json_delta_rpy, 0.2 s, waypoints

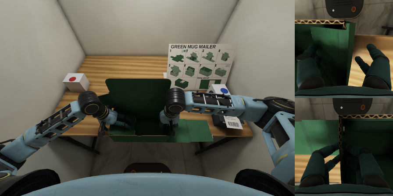R 337 -97 855, 0 0 -100, 0 100 0, 0, tips 19 -11 129, 19 1 128, -19 1 128, -19 -11 129. L 337 155 846, 0 -24 -97, 1 97 -24, 112, tips 19 62 131, 19 -69 129, -19 -69 129, -19 38 131. Base. Head 0 54. Camera 125 1 1386, 58 0 -81, 0 -100 0

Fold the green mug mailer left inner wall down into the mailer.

{"right": {"position": {"x": 0.1, "y": -0.6, "z": -1.3}, "rotation": {"roll": 0.0, "pitch": 0.3, "yaw": -0.3}, "thumb": {"thumb_x": -1.0, "thumb_y": 26.0, "thumb_z": -16.0}, "index": {"index_x": 1.0, "index_y": -35.0, "index_z": -33.0}, "middle": {"middle_x": 1.0, "middle_y": -36.0, "middle_z": -34.0}, "ring": {"ring_x": 1.0, "ring_y": 40.0, "ring_z": -31.0}}, "left": {"position": {"x": -0.1, "y": 5.1, "z": -2.6}, "rotation": {"roll": 4.5, "pitch": 0.1, "yaw": 0.0}, "index": {"index_x": 0.0, "index_y": 1.4, "index_z": 1.2}, "middle": {"middle_x": 0.0, "middle_y": 0.7, "middle_z": 0.2}, "ring": {"ring_x": 0.0, "ring_y": -5.0, "ring_z": 0.0}}, "base": {"forward": 0.5, "left": 0.0, "turn_left": 0.0}, "head": {"pan": 0.1, "tilt": -0.1}}
